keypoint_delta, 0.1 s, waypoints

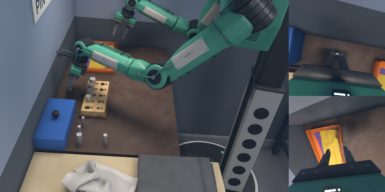R -78 774 1594, -31 95 0, 95 31 1, 45. L -277 848 1203, -37 93 1, 0 -2 100, 17. Base. Camera 899, 5 60 80, 100 -8 0

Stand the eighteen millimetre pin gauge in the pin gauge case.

R501500500498499499498500499 L500494501500501489500500506 B500500500
